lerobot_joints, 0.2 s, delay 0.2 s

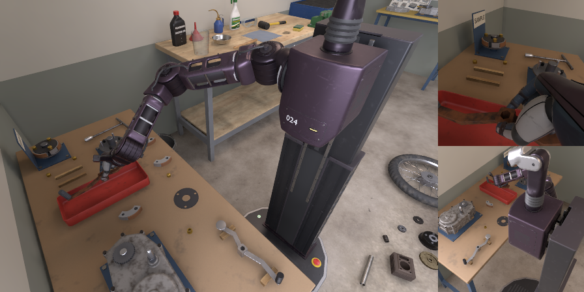R joints 65 60 -93 81 -149 73 -23, 538 -467 891, 52 -12 -85, -23 -97 0, 8, tips 13 25 104, 13 53 105, 5 38 52, -9 35 48, -18 35 43. Torso joints 723. Base. Camera 614 199 1490, -52 -54 -66, -72 70 -1
{"j1.pos": 65.2, "j2.pos": 59.6, "j3.pos": -93.3, "j4.pos": 80.7, "j5.pos": -149.4, "j6.pos": 73.4, "j7.pos": -22.7, "grip.pos": 10, "thumb_x.pos": 12.9, "thumb_y.pos": 24.8, "thumb_z.pos": 104.2, "index_x.pos": 12.8, "index_y.pos": 52.9, "index_z.pos": 105.0, "middle_x.pos": 5.3, "middle_y.pos": 37.9, "middle_z.pos": 52.4, "ring_x.pos": -8.7, "ring_y.pos": 34.8, "ring_z.pos": 47.6, "little_x.pos": -18.2, "little_y.pos": 34.9, "little_z.pos": 43.1, "t1.pos": 722.6, "forward.pos": 0.0, "left.pos": 0.0, "turn_left.pos": 0.0}

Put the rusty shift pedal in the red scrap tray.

{"j1.pos": 59.2, "j2.pos": 56.3, "j3.pos": -94.4, "j4.pos": 76.3, "j5.pos": -158.0, "j6.pos": 68.2, "j7.pos": -12.8, "grip.pos": 0, "thumb_x.pos": 17.6, "thumb_y.pos": 53.6, "thumb_z.pos": 91.2, "index_x.pos": 18.4, "index_y.pos": 25.7, "index_z.pos": 92.0, "middle_x.pos": 5.3, "middle_y.pos": 37.9, "middle_z.pos": 52.3, "ring_x.pos": -8.8, "ring_y.pos": 35.0, "ring_z.pos": 47.4, "little_x.pos": -17.7, "little_y.pos": 34.1, "little_z.pos": 43.6, "t1.pos": 722.7, "forward.pos": 0.1, "left.pos": 0.1, "turn_left.pos": 0.0}
